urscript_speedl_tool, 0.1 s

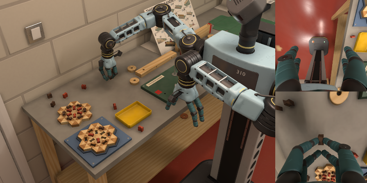R -182 911 1307, -6 100 7, 68 9 -73, 5, tips 19 -11 131, 19 10 131, -19 8 130, -19 -7 129. L 150 756 838, 0 100 0, -70 0 71, 112, tips 19 66 131, 19 -66 131, -19 -66 131, -19 66 131. Base. Camera 1001, -2 61 79, 100 3 0

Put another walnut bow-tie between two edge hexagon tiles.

speedl(in_tool([-0.194, 0.140, -0.010, -0.01, -0.07, -0.47]), a=5) # right
rq_move(255) # right
set_thumb([0.000, 0.000, 0.000]) # right
set_index([0.000, 0.000, 0.000]) # right
set_middle([0.000, 0.000, 0.000]) # right
set_ring([0.000, 0.000, 0.000]) # right
speedl(in_tool([0.000, 0.000, 0.000, 0.00, 0.00, 0.00]), a=5) # left
rq_move(0) # left
set_thumb([0.000, 0.000, 0.000]) # left
set_index([0.000, 0.000, 0.000]) # left
set_middle([0.000, 0.000, 0.000]) # left
set_ring([0.000, 0.000, 0.000]) # left
set_base([0.000, 0.000, 0.00])
